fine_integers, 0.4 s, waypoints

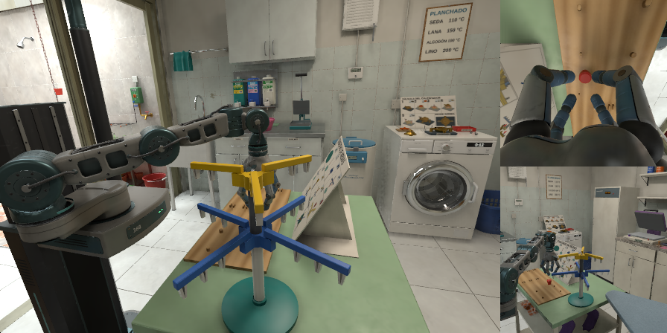R 487 188 117, 0 0 -100, -70 72 0, 48, tips 0 -34 157, 33 0 157, 0 33 158, -33 0 158. Base. Camera 675 -520 471, -28 91 -30, 96 27 -5
48716,18848,11684,11816,-29070,-31,4794,0,-3374,15744,3305,0,15749,0,3321,15764,-3329,0,15768,0,0,0

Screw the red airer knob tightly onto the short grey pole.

48069,20063,7917,13525,-28292,-47,4978,0,-3356,15740,3400,0,15746,0,3419,15760,-3445,0,15769,0,0,0
